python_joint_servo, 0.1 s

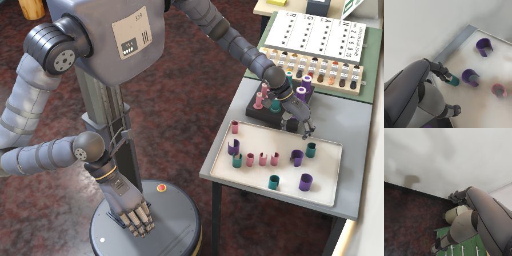R joints -10 41 5 136 31 -84 25, 404 -304 283, 0 0 -100, 100 0 0, 96, tips 15 -12 123, 21 106 124, 4 106 125, -13 107 122, -28 104 102. L joints -2 38 -12 99 17 -56 33, 486 363 111, 0 1 -100, -98 -20 0, 63, tips 15 -8 125, 23 -85 126, 6 -85 125, -10 -41 66, -21 -39 60. Torso joints 915. Base. Camera 946 -647 1234, -48 50 -72, 74 67 -3
right.servo_j([-0.174, 0.708, 0.090, 2.382, 0.534, -1.473, 0.441])
right.gripper.move(0.096)
right.move_thumb(0.015, -0.012, 0.123)
right.move_index(0.021, 0.106, 0.124)
right.move_middle(0.004, 0.106, 0.125)
right.move_ring(-0.013, 0.107, 0.122)
right.move_little(-0.028, 0.104, 0.102)
left.servo_j([-0.042, 0.661, -0.203, 1.736, 0.298, -0.971, 0.569])
left.gripper.move(0.063)
left.move_thumb(0.015, -0.008, 0.125)
left.move_index(0.023, -0.085, 0.126)
left.move_middle(0.006, -0.085, 0.125)
left.move_ring(-0.010, -0.041, 0.066)
left.move_little(-0.021, -0.039, 0.060)
torso.move(0.915)
base.move(0.000, 0.000, 0.000)

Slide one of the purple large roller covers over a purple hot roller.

right.servo_j([-0.176, 0.708, 0.091, 2.384, 0.535, -1.473, 0.441])
left.servo_j([0.078, 0.576, -0.274, 1.621, 0.248, -0.969, 0.548])
left.move_ring(-0.010, -0.041, 0.065)
